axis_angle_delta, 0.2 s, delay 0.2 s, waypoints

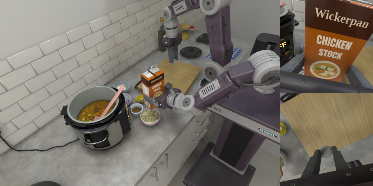R 7 -466 233, 1 10 -99, -100 5 0, 30. L 274 -395 196, -20 -88 -43, -97 22 0, 91. Camera 755 32 807, -49 -55 -68, -67 73 -10

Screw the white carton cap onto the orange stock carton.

right position: -1.5 -1.6 6.2; rotation: 0.39 0.25 0.89 0.9; gripper: 0.0
left position: -8.6 -2.5 -2.0; rotation: 0.00 0.02 -1.00 16.9; gripper: 8.2
